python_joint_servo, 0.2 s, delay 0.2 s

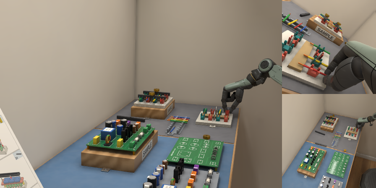R joints 46 5 104 30 -73 -38, 524 -283 888, 17 3 -98, 98 -13 17, 0, tips 19 47 148, 23 67 150, 8 53 76, -14 52 68. Torso joints 707. Base. Camera 399 1483 1320, 30 -93 -21, -95 -31 2
arm.servo_j([0.804, 0.081, 1.816, 0.532, -1.270, -0.657])
arm.gripper.move(0.000)
arm.move_thumb(0.019, 0.047, 0.148)
arm.move_index(0.023, 0.067, 0.150)
arm.move_middle(0.008, 0.053, 0.076)
arm.move_ring(-0.014, 0.052, 0.068)
torso.move(0.707)
base.move(0.000, 0.000, 0.000)

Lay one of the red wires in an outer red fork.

arm.servo_j([0.804, 0.084, 1.829, 0.530, -1.284, -0.648])
arm.gripper.move(0.001)
arm.move_thumb(0.019, 0.044, 0.148)
arm.move_index(0.021, 0.069, 0.150)
arm.move_ring(-0.014, 0.051, 0.068)
